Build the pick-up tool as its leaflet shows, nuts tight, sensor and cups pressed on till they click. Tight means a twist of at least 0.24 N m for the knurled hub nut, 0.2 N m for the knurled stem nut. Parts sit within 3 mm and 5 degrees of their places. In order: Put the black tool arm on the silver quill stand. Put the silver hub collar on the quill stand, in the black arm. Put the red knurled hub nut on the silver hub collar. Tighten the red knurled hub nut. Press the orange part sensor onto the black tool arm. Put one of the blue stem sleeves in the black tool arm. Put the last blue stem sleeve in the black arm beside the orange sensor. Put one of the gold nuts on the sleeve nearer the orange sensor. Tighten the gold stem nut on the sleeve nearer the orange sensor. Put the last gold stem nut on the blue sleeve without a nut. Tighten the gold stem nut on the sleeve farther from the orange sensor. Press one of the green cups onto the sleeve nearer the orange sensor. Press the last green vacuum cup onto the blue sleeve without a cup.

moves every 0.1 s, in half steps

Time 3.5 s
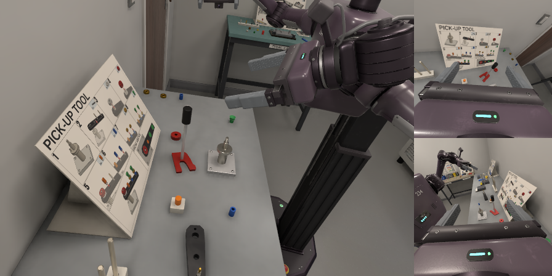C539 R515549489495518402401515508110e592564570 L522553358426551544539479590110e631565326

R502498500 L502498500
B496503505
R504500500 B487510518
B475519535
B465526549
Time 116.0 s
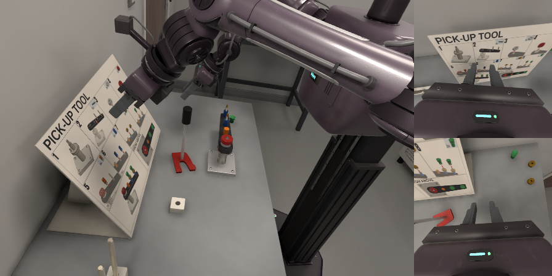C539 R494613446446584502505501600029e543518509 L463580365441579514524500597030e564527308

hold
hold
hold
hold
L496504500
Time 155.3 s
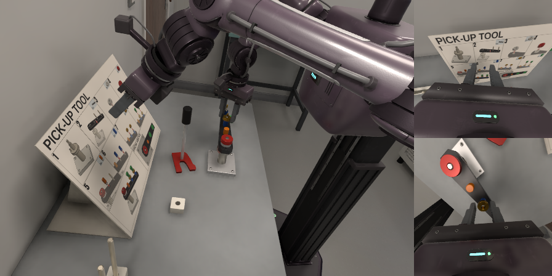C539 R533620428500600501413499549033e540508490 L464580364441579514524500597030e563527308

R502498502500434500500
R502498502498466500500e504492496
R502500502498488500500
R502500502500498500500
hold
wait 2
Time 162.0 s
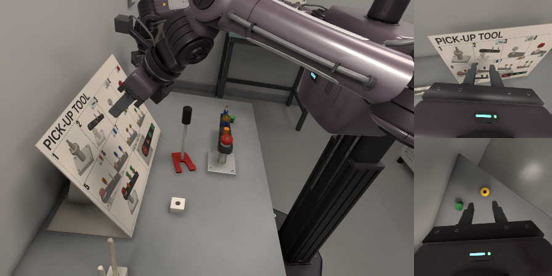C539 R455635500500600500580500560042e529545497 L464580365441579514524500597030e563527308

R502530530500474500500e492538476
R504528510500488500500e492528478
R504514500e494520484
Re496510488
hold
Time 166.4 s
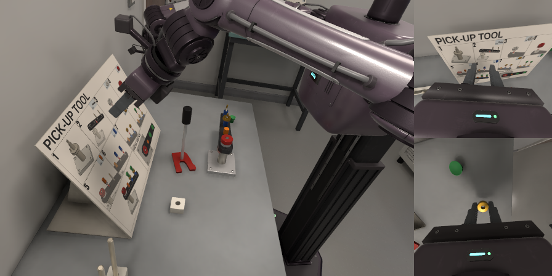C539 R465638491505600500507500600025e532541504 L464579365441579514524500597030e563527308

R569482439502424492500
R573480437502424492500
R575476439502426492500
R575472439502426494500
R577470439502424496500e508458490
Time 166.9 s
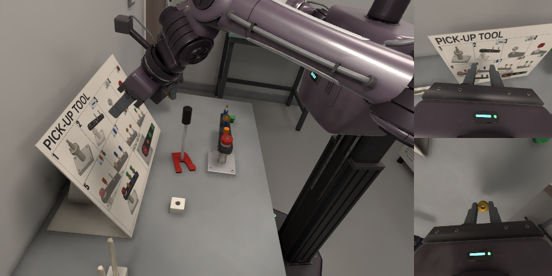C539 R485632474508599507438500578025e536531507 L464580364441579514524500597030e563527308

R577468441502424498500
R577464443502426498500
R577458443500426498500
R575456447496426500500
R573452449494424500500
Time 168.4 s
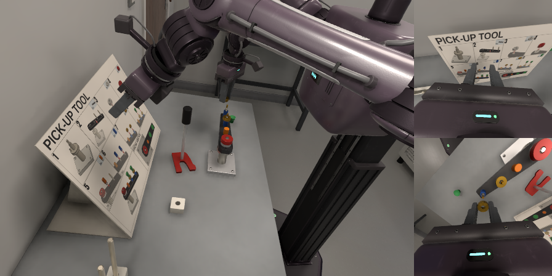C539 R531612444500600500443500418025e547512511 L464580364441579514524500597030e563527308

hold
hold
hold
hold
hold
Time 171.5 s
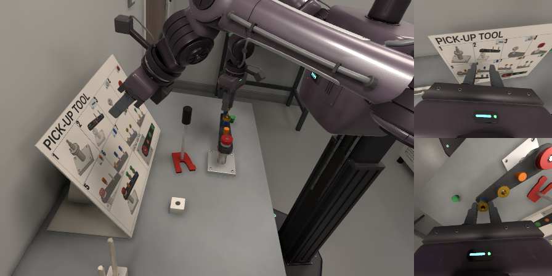C539 R533618442500600500444500417025e544514507 L464580364441579514524500597030e563527308

R502504500
hold
hold
R502502500500546502500
R502502500500590502500
R502502500500606500500e494512502
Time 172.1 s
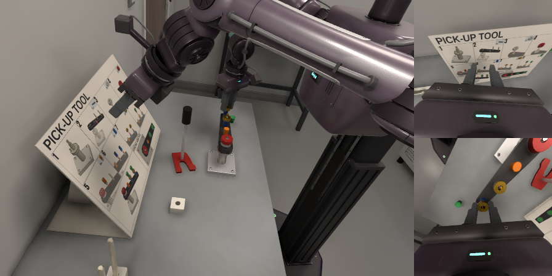C539 R533619442500600500420500440025e543516508 L464580364441579514524500597030e563527308

R502502500498608500500
R502502500498606500500
R504502500500606500500e492514502
R504502500500608500500
R504502500500608500500
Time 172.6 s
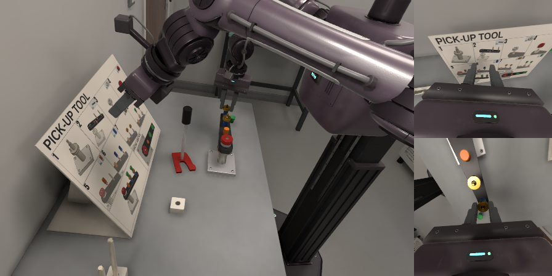C539 R533619442500600500407500537025e542519509 L464580364441579514524500597030e563527308

R504502500500608502500e494512502
R504502500500608500500
R504502500500608500500
R504502500500608500500e494512500
R504502500500608500500
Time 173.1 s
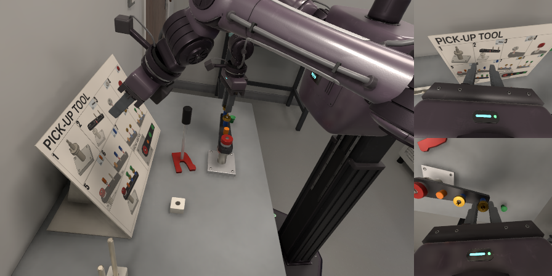C539 R533619442500600500483500599025e541522510 L464580364441579514524500597030e563527308

R504502500500608500500
R504502500500606500500e496512502
R504502498500606500500
R504502498500608500500e498498496
R504502498498608500500e502488496
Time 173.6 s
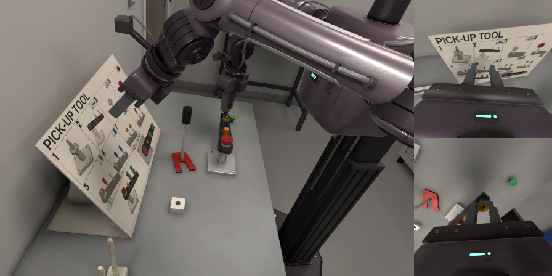C539 R533619442500600500576500565025e541524511 L464580365441579514524500597030e563527308

R504502498500608502500
R504502498500608500500
R504502498498606500500e496512502
R504502498498608502500e498502500
R504502498498608500500e502490496
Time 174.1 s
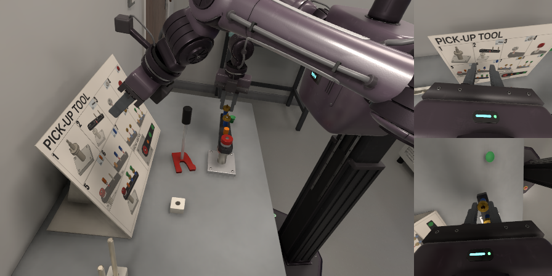C539 R533619442500600500595501470025e540525511 L464579365441579514524500597030e563526308

R504502498498608500500
R502502498500606500500e496508498
R502502498500600500514
R502502498498570500508
R502502498498536500500
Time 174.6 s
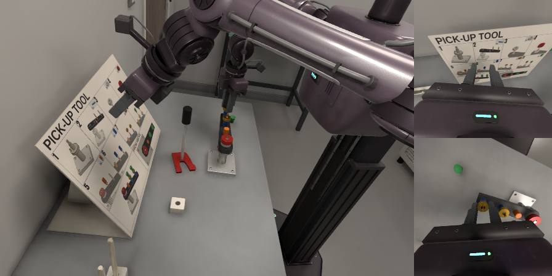C539 R533619442500600500536500407025e540526511 L464580364441579514524500597030e563527308

R502502498500514500500
hold
hold
hold
hold
hold
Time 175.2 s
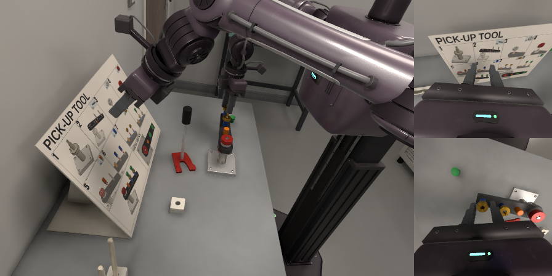C539 R533619442500600500530500405033e540526511 L464579364441579514524500597030e563527308

R502498502500456500500e502490496
R502498502500412500500
R504498500500398500500
R504498500500398500500e502488494
R502498500500398502500
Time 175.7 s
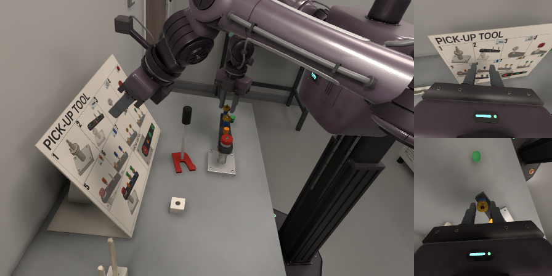C539 R534619442500600500590500457033e541523510 L464580364441579514524500597030e563527308

R502498500500396502500
R502498500500396500500e502488494
R502500502500398500500
R502500502500398500500e502486494
R502498500500396500500
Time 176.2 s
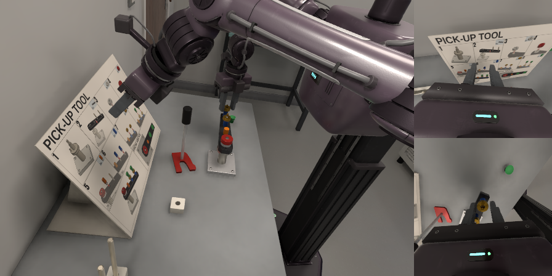C539 R533619442500600500585500553033e542520510 L464579364441579514524500597030e563527308

R502498502502396500500
R502498502500398500500e504488492
R502498500500398500500
R502498500500396500500
R502498500500396500500e502490492
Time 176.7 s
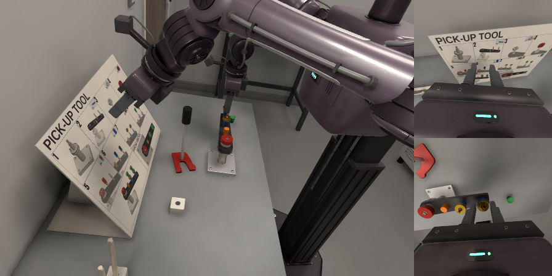C539 R534619442500600500502500600033e543517508 L464580364441579514524500597030e563527308

R502498502500396500500
R504500502500396500500e504486492
R502500500500398500500
R502498500500398500500e498504502
R502498500500396500500
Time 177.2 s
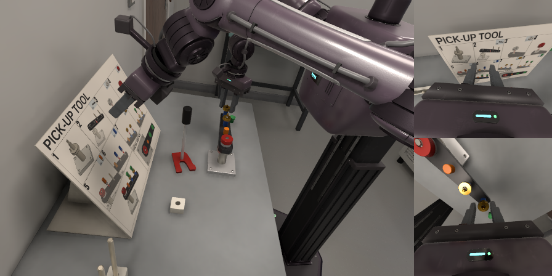C539 R534619442500600500417500556033e544514507 L464580364441579514524500597030e563527308

R502498502500396500500
R502498502500398500500
R502498500500398500500e498502500
R502498500500396500500e494510504
R502498502500396500500
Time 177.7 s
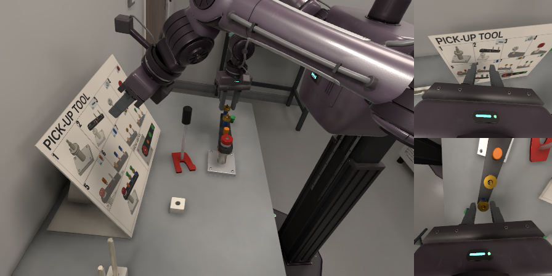C539 R534619442500600500408500461033e544514507 L464579364441579514524500597030e563527308

R502500502500398500500
R502500500500398500500e504486490
R502498500500396500500
R502498500500396500500
R504498500500404500467e504482486
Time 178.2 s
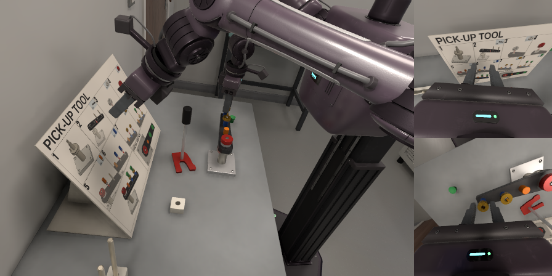C539 R534619442500600500481500402033e545511506 L464580364441579514524500597030e563527308

R504498500500432500500e516456468
R502498500500466500500e525440454
R502498502500488500500e517460466
hold
R502500502500500500500
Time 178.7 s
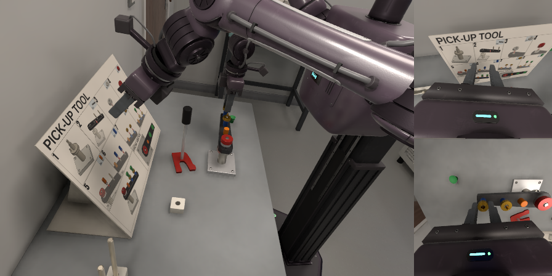C539 R534619442500600500506500400024e549501499 L464580364441579514524500597030e563526308

hold
hold
hold
R502500500500544500500e478542528
R502500502500588500500e471566542
R502500502498602500500e475560536
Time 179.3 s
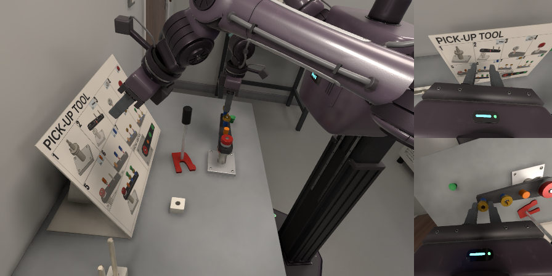C539 R534619442500600500473500404024e546508504 L464580364441579514524500597030e563527308

R502500502498604500500
R502500502500604500500
R502500502500604500500
R502500502500604502500
R502500504500602500500e496512504
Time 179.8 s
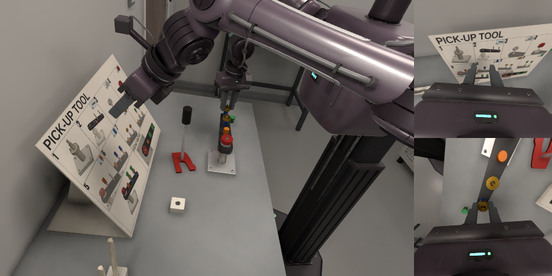C539 R533619442500600500405500470024e543516508 L464580364441579514524500597030e563527308

R504500504500602500500
R504500504500604500500
R504500504500602500500
R504500504500602500500e496508500
R504500504500602500500
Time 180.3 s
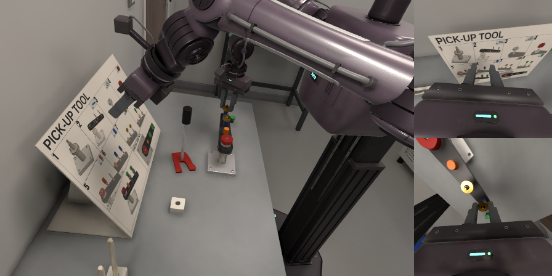C539 R533619442500600500422500563024e543519510 L464580364441579514524500597030e563527308

R506500502500602500500
R506500502500602500500e496506498
R506500502500602500500
R506500502500602500500e496504498
R506500502500602498500
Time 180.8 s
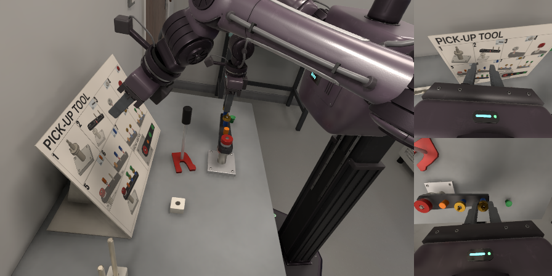C539 R533619442499600500510500600024e542521510 L464580364441579514524500597030e563527308

R506500502500602498500
R506500502500604500500e494514500
R506500500500604500500
R506500500498602500500e496512500
R506500500498602500500
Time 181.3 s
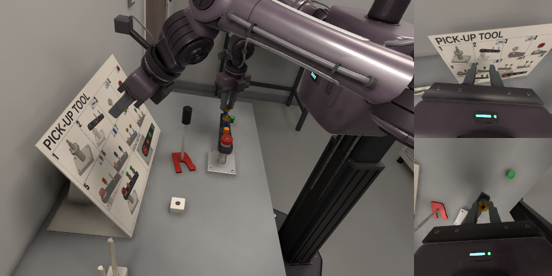C539 R533619442499600500589501546024e541524511 L464580364441579514524500597030e563527308

R504500500498602500500e498508502
R504500500498602500500e502490496
R504500500498602500500e502488494
R504500500500602500500
R504500500500602500500
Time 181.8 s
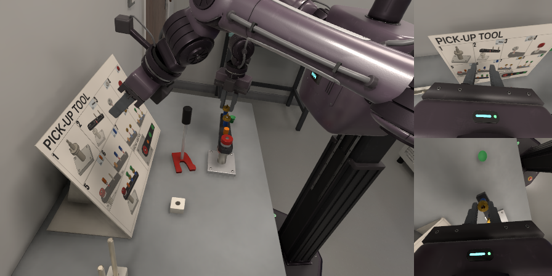C539 R533619442499600500588501452024e541524511 L464580364441579514524500597030e563526308

R504500500498604500500e498512502
R504500500498596500514
R502500500500566500509
R502500500500534500500
hold
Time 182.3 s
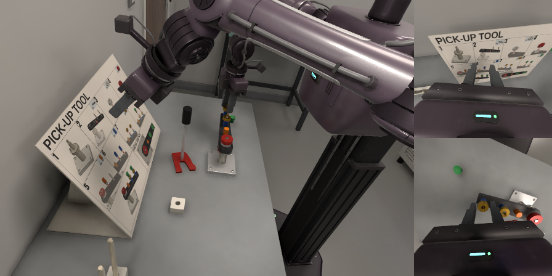C539 R534619442500600501535501406037e540526511 L464580364441579514524500597030e563527308

hold
R502498500500500500500
hold
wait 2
R502500502500456500500e502492500
R502500502500412500500
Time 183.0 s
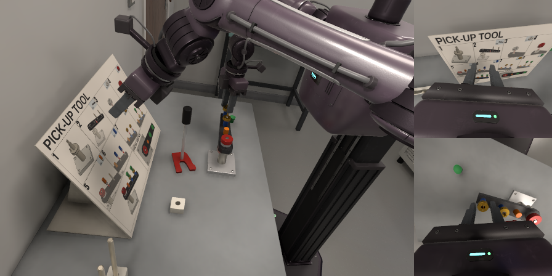C539 R534619442500600500546500411033e541525511 L464580364441579514524500597030e563527308

R502498500500398500500
R504498500500398500500e502490496
R502500500500398500500
R502500500500398500500e502488494
R502498502500398500500
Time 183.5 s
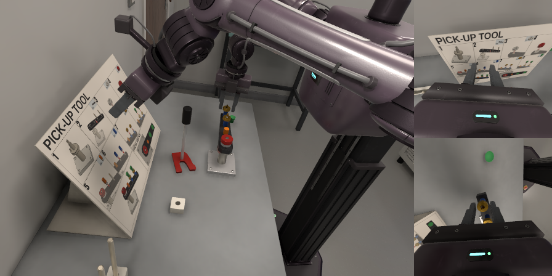C539 R534619442500600500599500489033e541523510 L464580364441579514524500597030e563527308

R502498500500396500500
R502500502500398500500e502486492
R502498502500398500500
R502498500500396502500
R504500500500396502500
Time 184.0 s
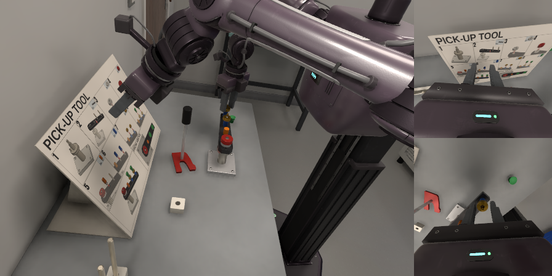C539 R534619442500600500564500577033e542519510 L464580364441579514524500597030e563527308

R502498500500398500500e502486490
R502498500500398500500
R502498500500398500500
R502500500500398500500e502488492
R500500500500398500500
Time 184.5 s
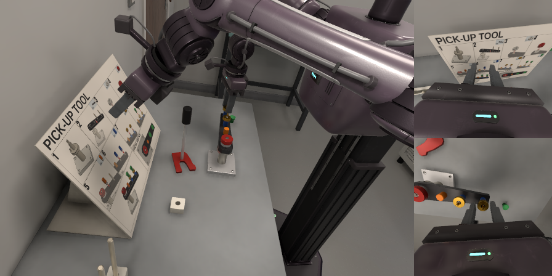C539 R534619442500600500471500596033e543516508 L464580364441579514524500597030e563527308

R502498502500398500500
R502498502500398500500e504486492
R502498500500396500500e500496496
R504498500500396500500e496510502
R502500502500398500500
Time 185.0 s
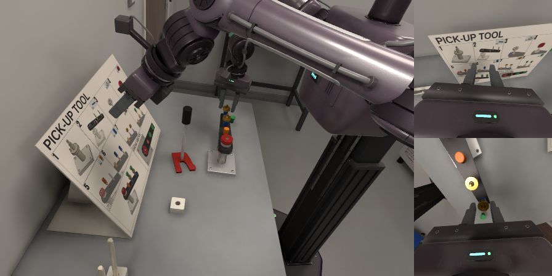C539 R534619442500600500404500528033e544514507 L464580364441579514524500597030e563527308

R502500502500398500500
R502498500500398500500
R502498500500398500500e496506500
R502500500500398500500
R502500500500396500500
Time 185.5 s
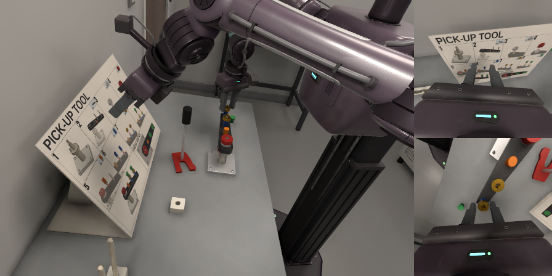C539 R534619442500600500424500436033e544514507 L464579364441579514524500597030e563527308

R502498500500396500500
R502498502500398500500
R504500500500404500467e506478486
R504500496500432500500e517444460
R502498500500466500500e531424442
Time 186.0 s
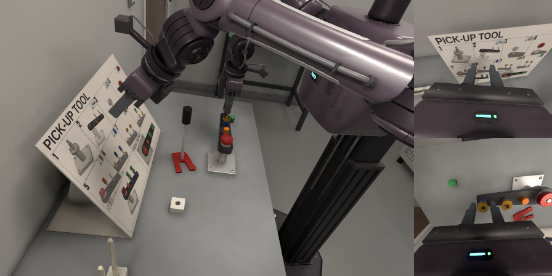C539 R534619442500600500501500400033e546507503 L464580365441579514524500597030e563527308

Re525448460
hold
hold
R502498502500500500500
hold
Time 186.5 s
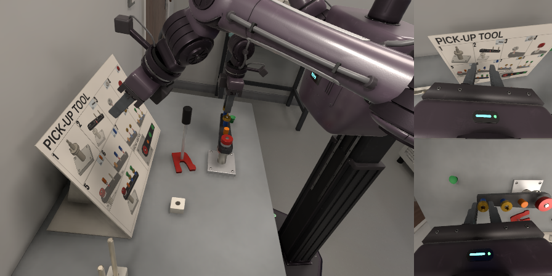C539 R534619442500600500506500400025e550500497 L464580364441579514524500597030e563527308

hold
R502498500500544500500e478540530
R502498500500588500500e463576555
R502498502498602500500e471568542
R502498502498602502500e480554530
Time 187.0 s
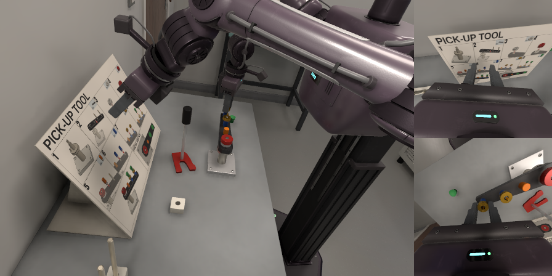C539 R534619442500600500455500411025e545511505 L464580364441579514524500597030e563527308

R502498502500604502500
R502498502500604500500
R502498504500602500500
R502498504500602500500
R504498504500604500500e498508504
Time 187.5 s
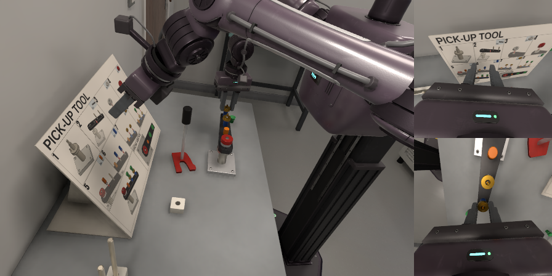C539 R533619442500600500401500488025e542519509 L464580364441579514524500597030e563527308

R504498504500602502500
R504498504500602500500
R504498504500602500500
R504498504500602500500e498500498
R506498504500602500500
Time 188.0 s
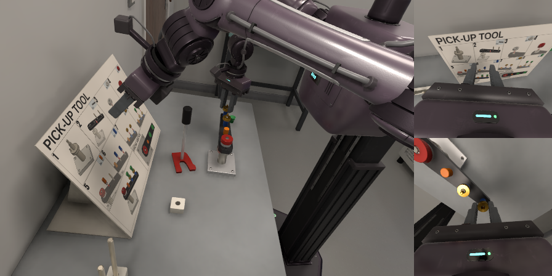C539 R533619442500600500435500576025e542521510 L464580364441579514524500597030e563527308

R506498504500602500500e498504498
R506498502500602500500
R506498502500602500500
R506498502500604500500
R506498502500602500500e496510500
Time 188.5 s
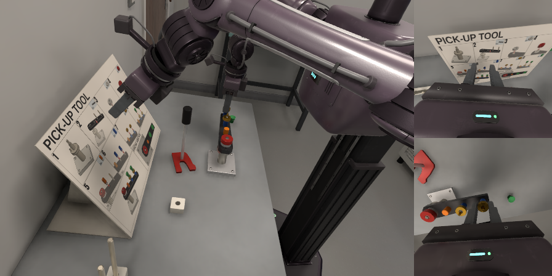C539 R533619442499600500528500596025e541524511 L464580364441579514524500597030e563527308

R506498502500602500500
R506498500498602500500e498508502
R506498500498602500500
R506498500498602500500e502492496
R506498500498602500500e504486496
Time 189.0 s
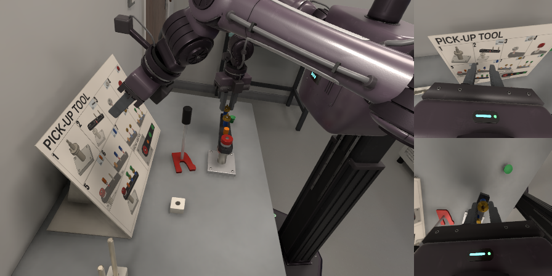C539 R533619442500600500596500529025e541524511 L464580365441579514524500597030e563527308

R504498500500602500500
R504498500500602500500
R504498500498602500500e498512500
R504498500498604500500e502498500
R504498500500602500500e502486494
